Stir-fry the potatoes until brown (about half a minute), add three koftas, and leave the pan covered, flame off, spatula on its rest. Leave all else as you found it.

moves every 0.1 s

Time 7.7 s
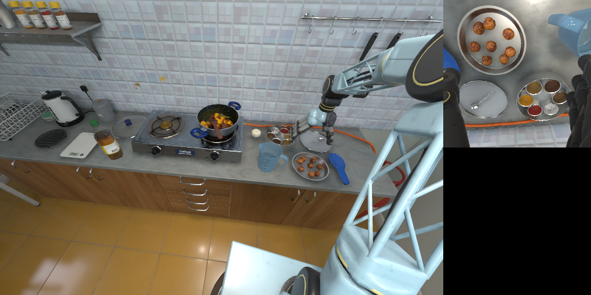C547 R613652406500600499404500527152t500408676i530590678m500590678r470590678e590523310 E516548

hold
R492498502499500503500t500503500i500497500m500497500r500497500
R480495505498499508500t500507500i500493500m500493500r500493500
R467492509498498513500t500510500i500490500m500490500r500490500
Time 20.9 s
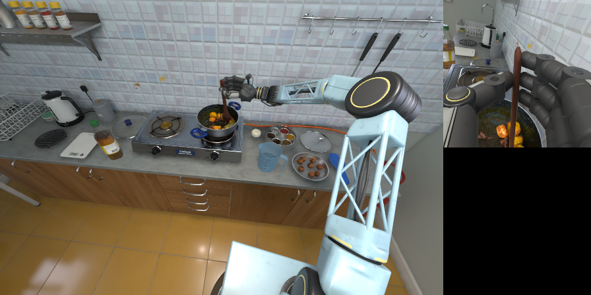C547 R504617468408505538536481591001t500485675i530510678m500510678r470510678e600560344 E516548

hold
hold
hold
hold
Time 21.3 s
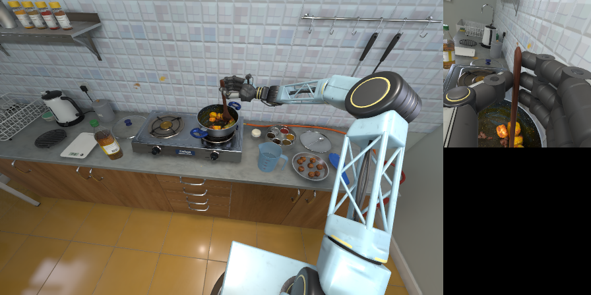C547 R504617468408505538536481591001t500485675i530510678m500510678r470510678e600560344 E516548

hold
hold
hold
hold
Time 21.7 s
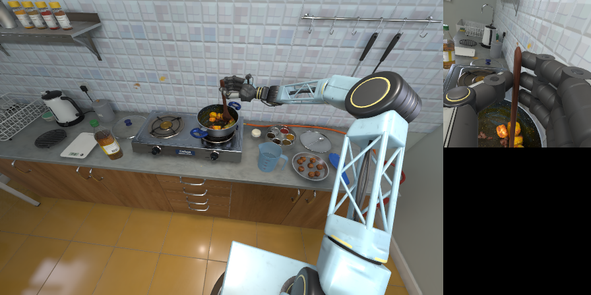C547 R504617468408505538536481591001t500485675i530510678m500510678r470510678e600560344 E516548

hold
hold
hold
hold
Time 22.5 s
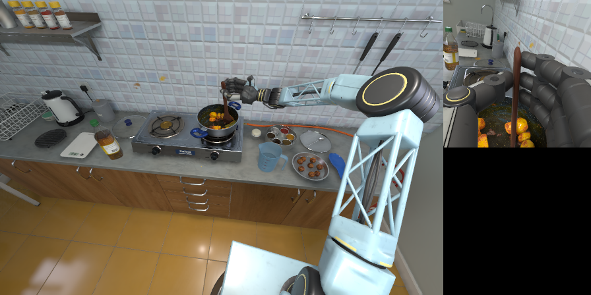C547 R506617460408505540539485591001t500485675i530509678m500510678r470510678e602556340 E516548

R493499466495502502500
R481500471495502502500
R475499475495502502500e493485490
R468499483495501502500
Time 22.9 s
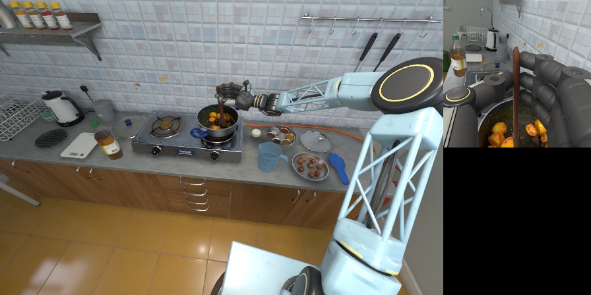C547 R498616449410505542542492590001t500485675i530508677m500510678r470512678e603548334 E516548

R463500491495501501500
R462500501497501501500i500487494r500481491
R463499508498501501500
R466500518499502500500
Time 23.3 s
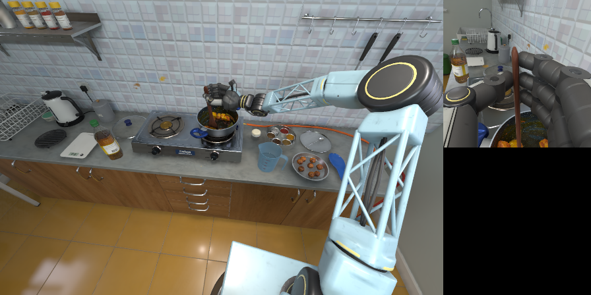C547 R482616450410506544543496590001t500485675i530507677m500510678r470512678e597548337 E516548

R470500525501502500500
R479499530502502499500
R489500535503502498500
R499500536504502498500
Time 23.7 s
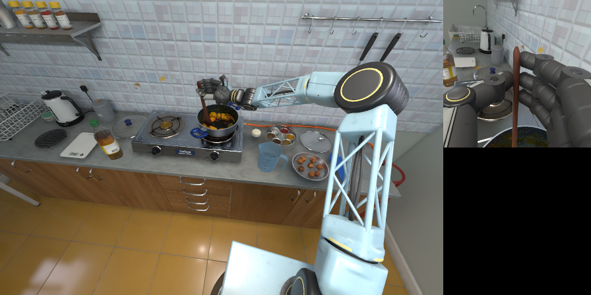C547 R474616463411507546545491589001t500485675i530508678m500509677r470511677e590554344 E516548

R507500535505501498500
R518501530505501498500
R526501525505502498500
R533500517505502498500t500525488i500484492r500484493
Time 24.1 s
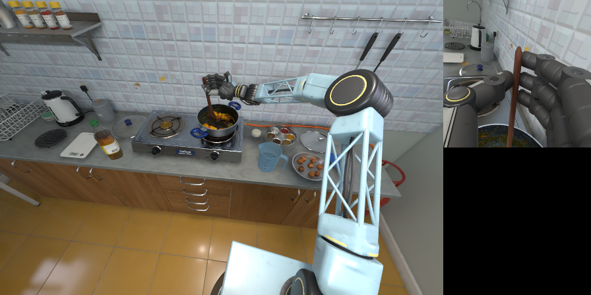C547 R482617475412506547546484587001t500485675i530510678m500509677r470508677e588561349 E516548

R536500509504502498500
R537501499503501498500i500482491r500487494
R536500490
R534500482501501500500e518486483
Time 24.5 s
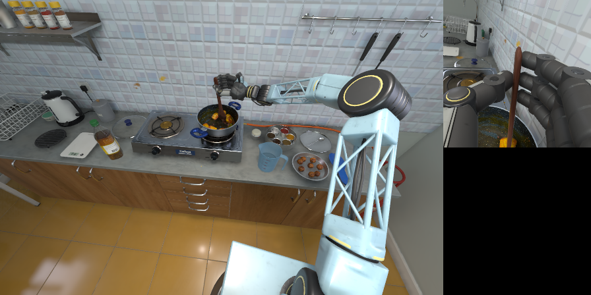C547 R498617473413506549547480586002t500485675i530510678m500509677r470508677e595559346 E516548

R529499475500501500500e517482480
R520499469498500500500
R512498465497500502500
R501498464496500502500
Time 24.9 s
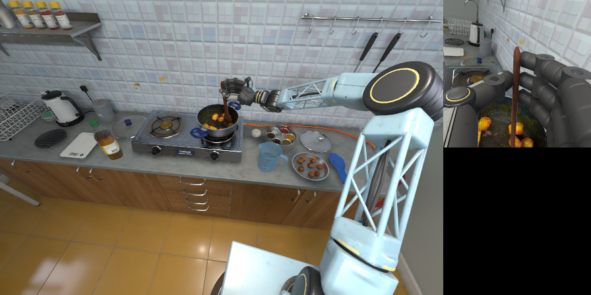C547 R505617460414506550549484586001t500485675i530509677m500509677r470510678e602551337 E516548

R492498466495500502500
R482498470495500503500i500485494r500484493
R475500475495500503500
R469500483495499502500
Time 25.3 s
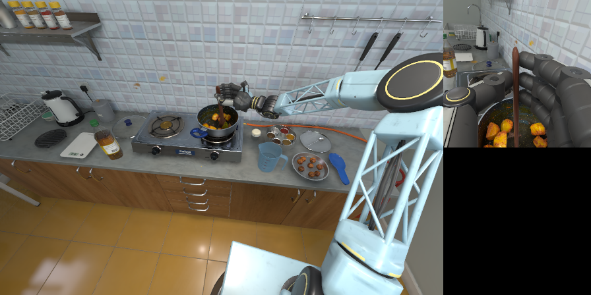C547 R497616448414506550550492586002t500485675i530507677m500509677r470511678e603545331 E516548

R464499491496499502500
R462500501496500502500
R463500509i500488494r500481491
R466499518499499501500
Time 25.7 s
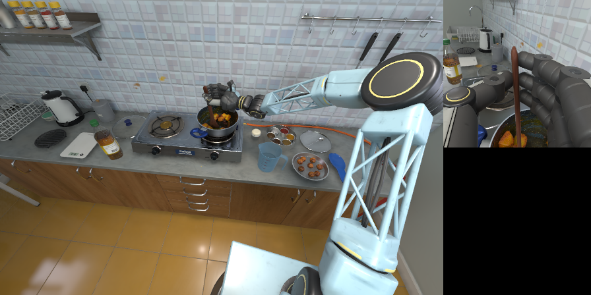C547 R482616450413507550549495587002t500485675i530507677m500509677r470512678e597546335 E516548

R471499525501499500500
R480500531502500500500
R489500534503500499500
R500500536504499498500
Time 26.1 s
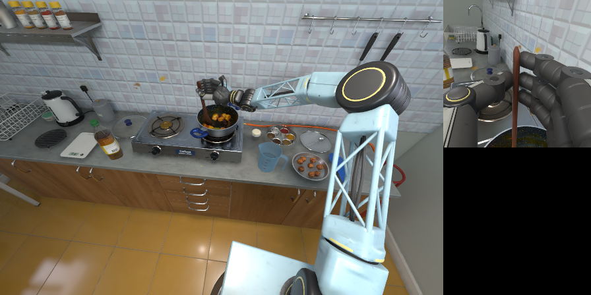C547 R474616463413506548548491587002t500485675i530508677m500509677r470510678e590554344 E516548

R508501535505499498500i500485493r500484493
R518501530505500498500
R526501524505500497500
R533500517504499497500
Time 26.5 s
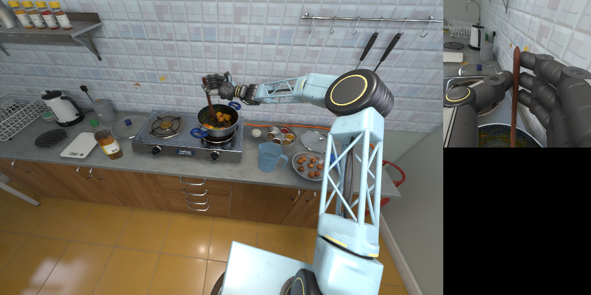C547 R482617475412507547546483587001t500485675i530509678m500509677r470510677e588560349 E516548

R536500509504499498500
R538501499503500499500
R538501490502499499500e517492489
R534499481e517487485
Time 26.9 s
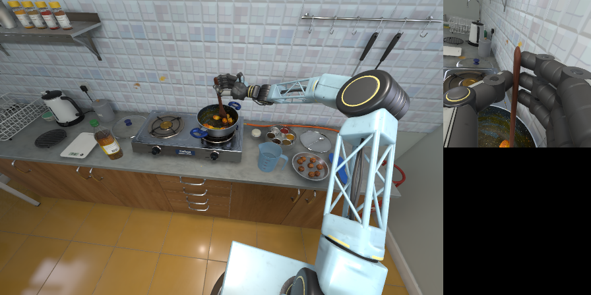C547 R498617473412506546544480587002t500485675i530509678m500509677r470509677e595560346 E516548

R528499474499499500500e517484482
R520498469497498501500
R513498466496498502500
R501498465495498502500
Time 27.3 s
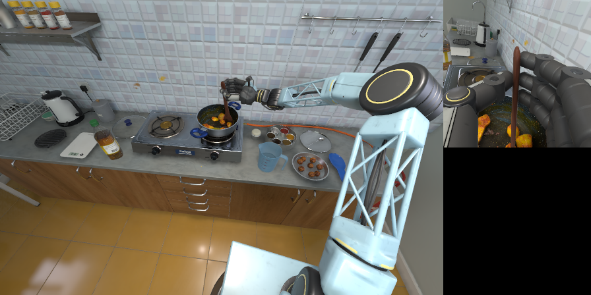C547 R506617460411506545544485589002t500485675i530509678m500509677r470510678e602552338 E516548

R492498465495498503500
R482498469495498503500
R476500475495498502500
R469500483495497502500
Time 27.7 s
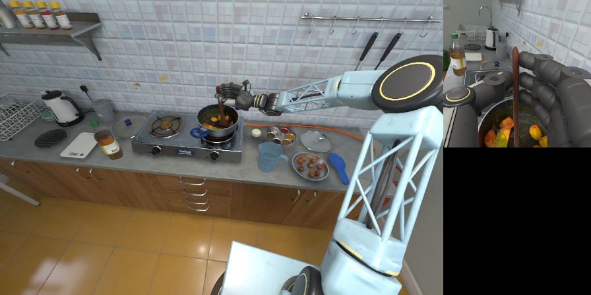C547 R498616448410506543542492590002t500485675i530507677m500509677r470512678e602547333 E516548

R463499491496497502500
R462500501497497501500i500488494r500481491
R463500509
R467500518500498500500
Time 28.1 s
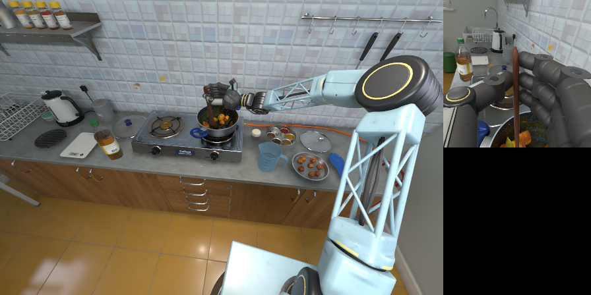C547 R482616449408507539539495592002t500485675i530507677m500509677r470511678e596549337 E516548

R473500522501498500500
R484500516
Ri500486493r500483493
hold
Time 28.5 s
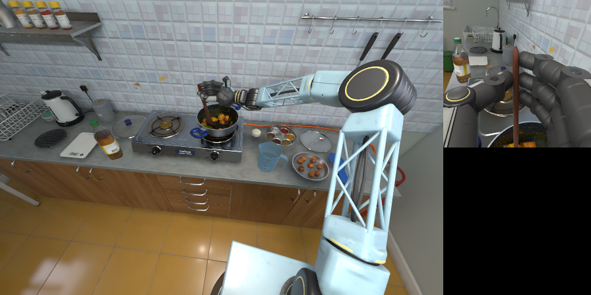C547 R476616455408507538537494593002t500485675i530508677m500509677r470511677e591553343 E516548

hold
hold
hold
hold
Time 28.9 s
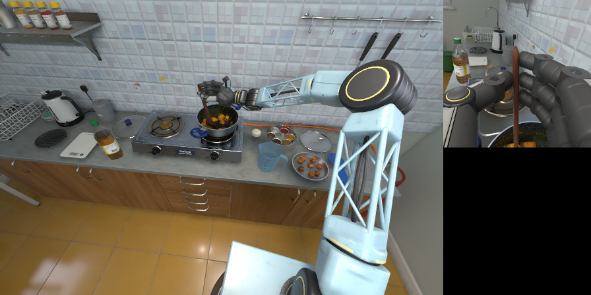C547 R476616455408507538537494593002t500485675i530508677m500509677r470511677e591553342 E516548

hold
hold
hold
hold
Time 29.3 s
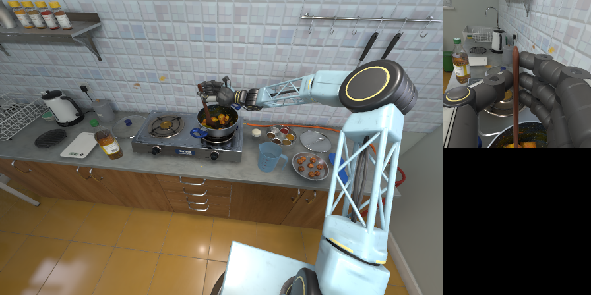C547 R477616455408507538537494593002t500485675i530508677m500509677r470511677e591553342 E516548

hold
hold
hold
hold
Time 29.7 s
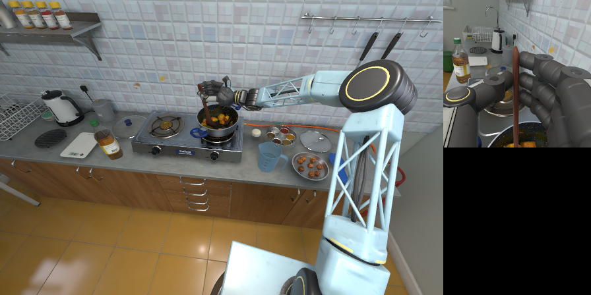C547 R477616455408507538537494593002t500485675i530508677m500509677r470511677e591553342 E516548

hold
hold
hold
hold
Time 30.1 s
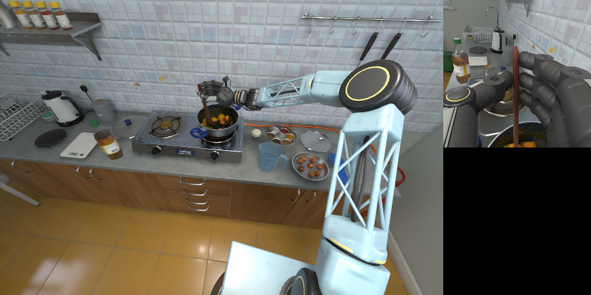C547 R477616455408507538537494593002t500485675i530508677m500509677r470511677e591553342 E516548

hold
hold
hold
hold
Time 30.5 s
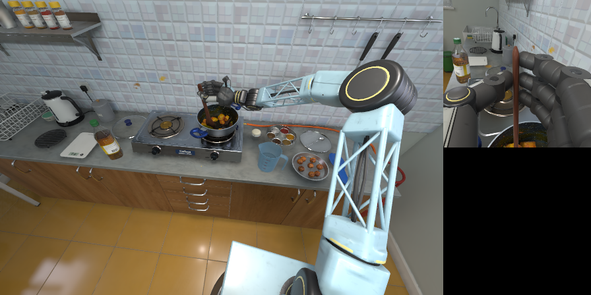C547 R477616455408507538537494593002t500485675i530508677m500509677r470511677e591553342 E516548

hold
hold
hold
Rr500484494
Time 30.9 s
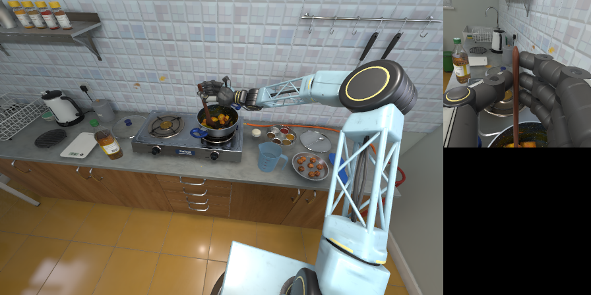C547 R477616455408507538537494593002t500485675i530508677m500509677r470511677e591553342 E516548

R499499501
R496500513502499501500e492507508
R493500526504498500500e486516517
R497502534504497499500
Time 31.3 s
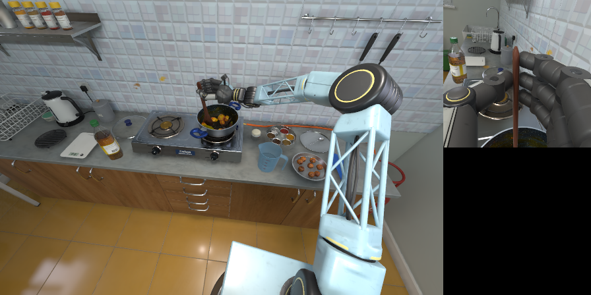C547 R475616462407507536535490593002t500485675i530508677m500509677r470510678e588556346 E516548

R507502533505497499500
R518501528506498499500
R525502523506498499500
R532502515505498499500
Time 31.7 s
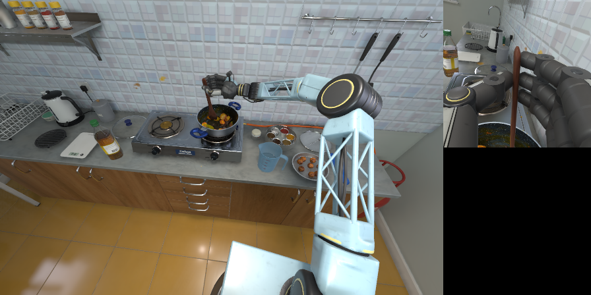C547 R482617473406506532531483594002t500485675i530509678m500509677r470509678e586564352 E516548

R537502507504498500500
R538501497502498500500t500526487i500483492r500487494
R537500490501498500500
R534499480500498501500
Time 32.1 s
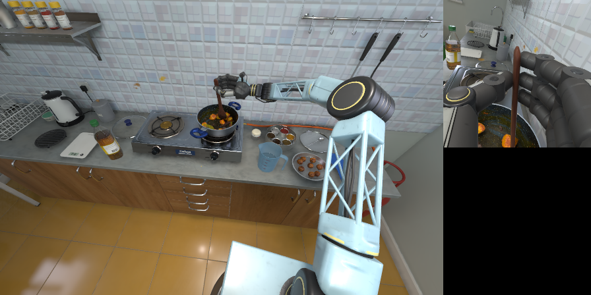C547 R498618471405505530528480594002t500485675i530509677m500509677r470510678e593566350 E516548

R529499473498497501500e519486484
R521499468496497501500e515482482
R512498464495497502500e512480481
R502498462495497502500i500485493r500485493
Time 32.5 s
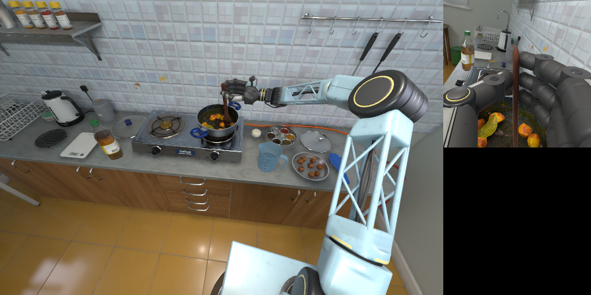C547 R506617457404504527526486596002t500485675i530508677m500509677r470511678e601558343 E516548

R493498463495497502500
R483498468494497501500
R475499473494496501500
R468499481496496501500i500487494r500483492
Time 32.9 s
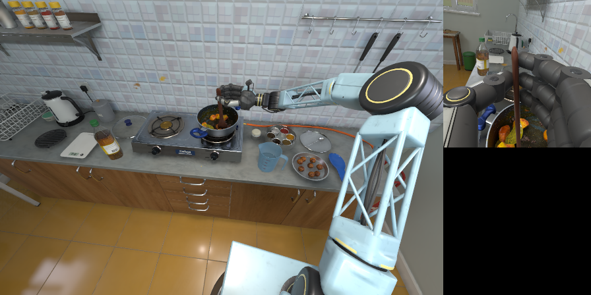C547 R498617444403504522522494597002t500485675i530506677m500509677r470512678e601552338 E516548

R464500489497497501500
R463500499498497501500
R463500507499497500500
R467500516500497500500
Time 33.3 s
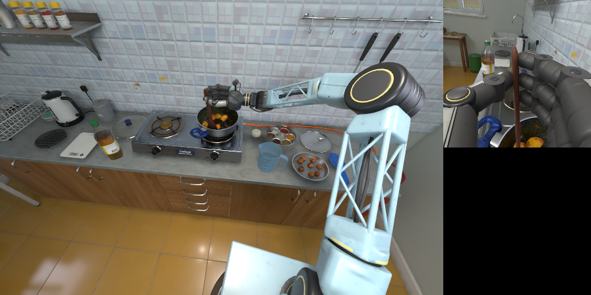C547 R483617444402504518518495598002t500485675i530507677m500509677r470512678e595554342 E516548

R472500523502498500500
R481501529504498500500
R489501533505498499500e480522520
R499502534505498499500e483523518
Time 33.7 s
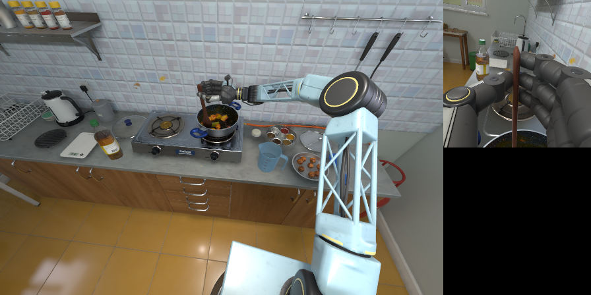C547 R475617457401504514513489599001t500485675i530508677m500509677r470510677e586562351 E516548

R508502533506498500500e489525516
R519502530506499500500
R527501526505499500500
R533500517504498500500i500484493r500487494
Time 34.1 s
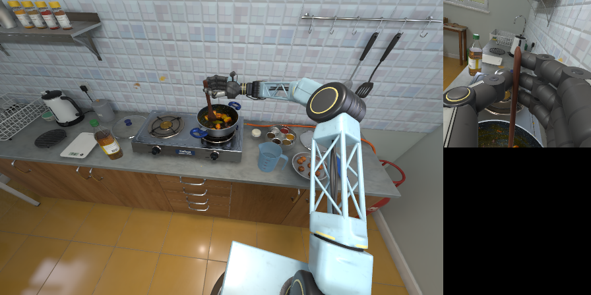C547 R484618469401503511510482598001t500485675i530509678m500509677r470509677e583573357 E516548

R537501510503498500500
R540500501502498500500
R539499493500498500500
R534499484498498500500
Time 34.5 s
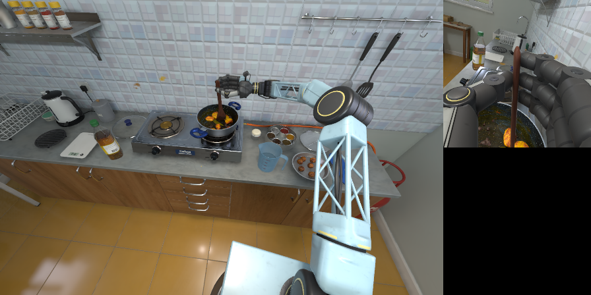C547 R500618468400503508507481598001t500485675i530509677m500509677r470510677e590576357 E516548

R529498477497498500500
R521497470496498500500
R513497466494498500500
R502498465494498500500
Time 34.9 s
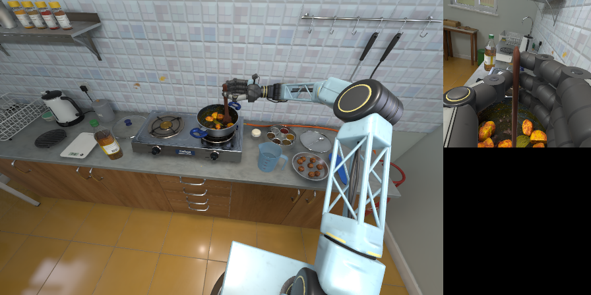C547 R508617455400504506506488599001t500485675i530508677m500509677r470510678e598567349 E516548

R493498466494498500500e503476484
R482498470495497500500e496480488
R475498474495497500500i500487494r500482492e492484492
R468499482496498500500
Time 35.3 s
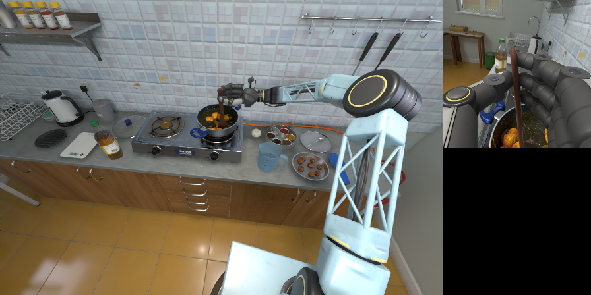C547 R500617443400504503503495600002t500485675i530506677m500509677r470513679e598558344 E516548

R464500489497498500500i500490495r500480491
R461500498
R462501506499498500500
R467500515502499500500
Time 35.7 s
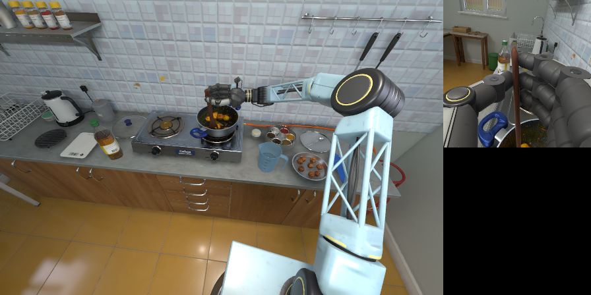C547 R484617444400504501500495600002t500485675i530507677m500509677r470511678e591559347 E516548

R472500523503499501500
R480501530504499501500i500486494r500484493
R489502533505499500500
R501501534506500500500
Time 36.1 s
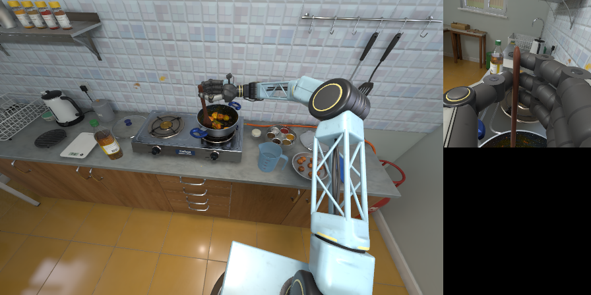C547 R477617456400504498498488599001t500485675i530509677m500509677r470510677e583569355 E516548

R511501533506500501500
R521502529505500501500
R528502523504500500500
R532500513
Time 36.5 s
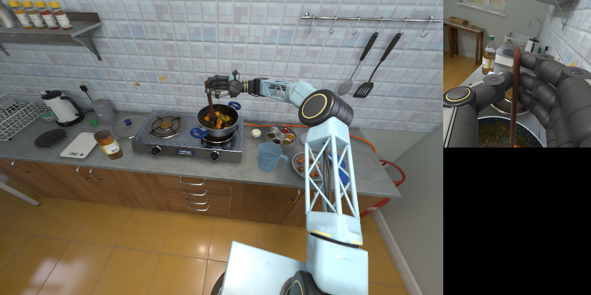C547 R486618467400504498497482598001t500485675i530509678m500509677r470509677e581580361 E516548

R533500506e511504499
R530500498500500501500e514496494
R526498490499500501500e516489491
R520497483498500500500
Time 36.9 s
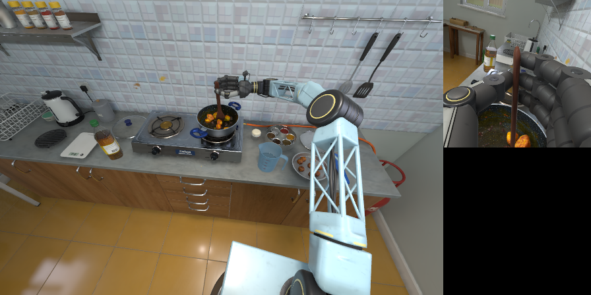C547 R498618465400503499498483599001t500485675i530509678m500509677r470509677e587579359 E516548

R514498480497499499500
R507499485498499500500
hold
hold
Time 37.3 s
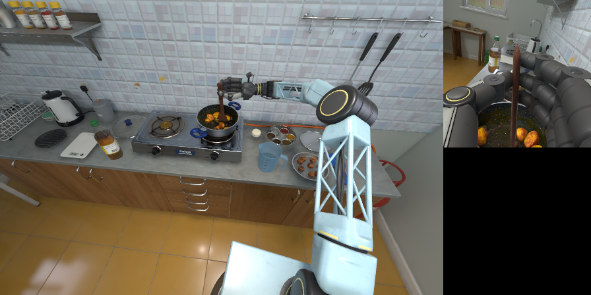C547 R501618461400503498498485599001t500485675i530509678m500509677r470509677e591574356 E516548

hold
hold
hold
Ri500484493m500482491r500486494
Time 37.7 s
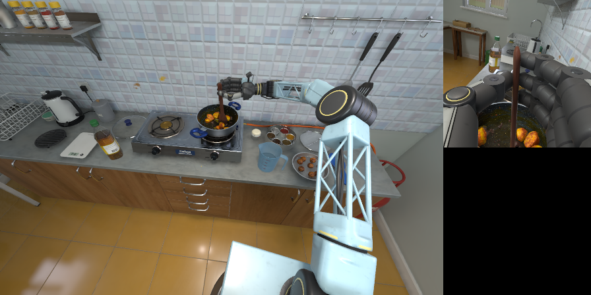C547 R501618461400503498497485599001t500485675i530509678m500509677r470509678e591574356 E516548

hold
hold
hold
hold
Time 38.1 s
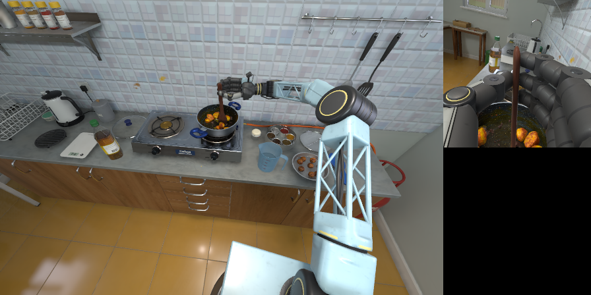C547 R501618461400503498497485599002t500485675i530509678m500509677r470510678e591575356 E516548

hold
hold
hold
hold
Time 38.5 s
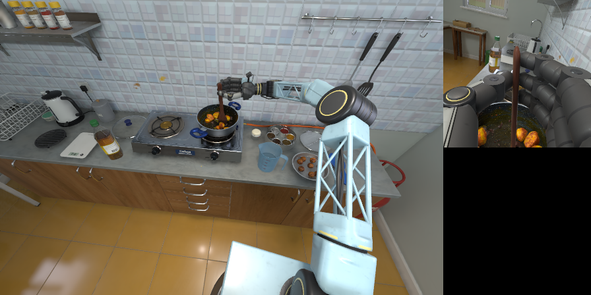C547 R501618461400503498497485599002t500485675i530509678m500509677r470510678e591575356 E516548

hold
hold
hold
hold
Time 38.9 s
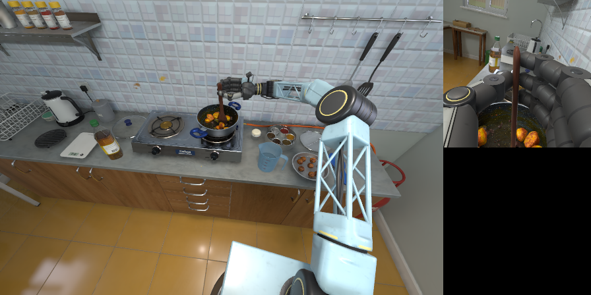C547 R501618461400503498497485599002t500485675i530509678m500509677r470510678e591575356 E516548

hold
hold
hold
hold
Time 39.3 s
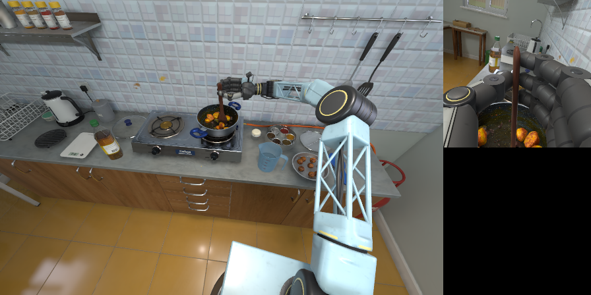C547 R501618461400503498497485599002t500485675i530509678m500509677r470510678e591575356 E516548

hold
hold
hold
hold
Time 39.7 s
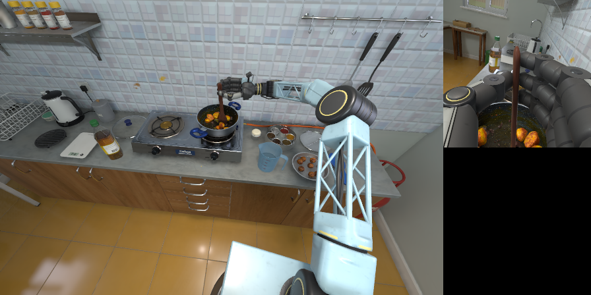C547 R501618461400503498497485599002t500485675i530509678m500509677r470510678e591575356 E516548

R501499489499501500500
R501498479497501500500
R500496474496500500500
R496498476496500499500
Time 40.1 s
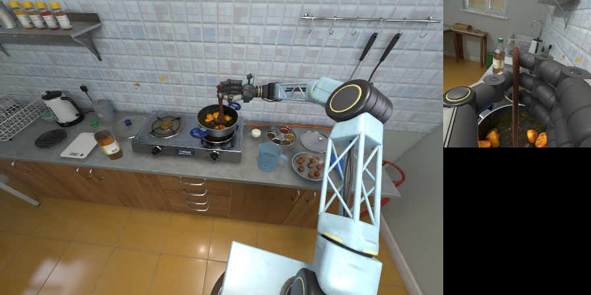C547 R500617453400503499498489599002t500485675i530508677m500509677r470511678e594568352 E516548

R490500479496500499500
R486499481497500500500
R483499487497500500500
R480500493i500488494r500482492
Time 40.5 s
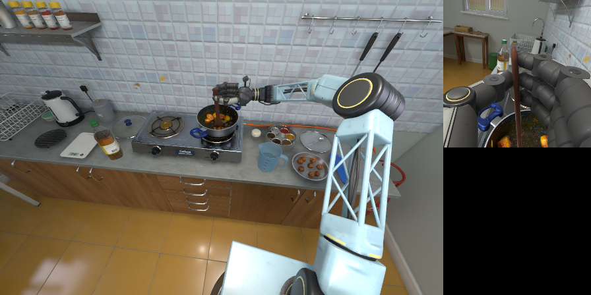C547 R494617446400503499499493600002t500485675i530506677m500509677r470512679e594562348 E516548

R479500500499500500500
R480500506
R483500513501501500500
R486500517502501500500
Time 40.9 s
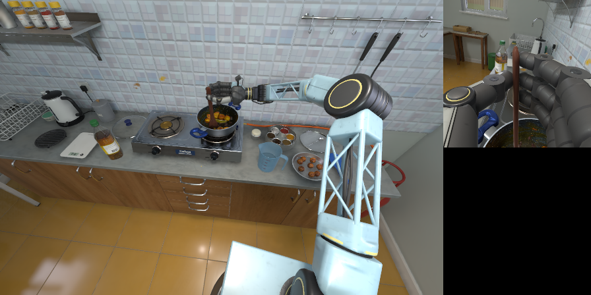C547 R486617449400503500499492600002t500485675i530508677m500509677r470511678e590564350 E516548

R490501522503501500500
R494502524504502500500
R499501525504502500500
R503500525504502501500
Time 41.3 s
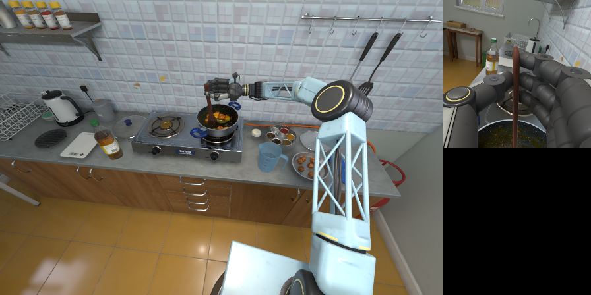C547 R484617460400504501501486599002t500485675i530508677m500509677r470510678e586571356 E516548

R507501524504502501500
R512501522504502500500
R519500517503502500500i500485493r500485493
R523501512502502500500e505506501
